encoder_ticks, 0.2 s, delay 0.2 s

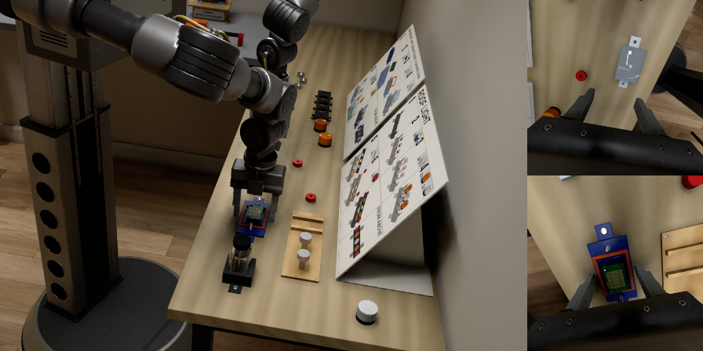R joints 85 6 -119 91 -60 -5 67, 477 -75 18, 0 0 -100, 95 31 0, 68. L joints 94 20 -119 125 -65 -12 -57, 390 159 92, 0 0 -100, -93 -37 -1, 70. Torso joints 831. Base. Camera 886 -1008 773, -33 77 -54, 89 44 9
3020,2118,689,3088,1362,1988,2810,68,3122,2272,693,3468,1311,1911,1398,70,831,0,0,2048

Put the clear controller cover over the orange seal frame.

3029,2120,695,3099,1355,1992,2817,68,3122,2272,693,3468,1311,1911,1398,70,832,0,0,2048
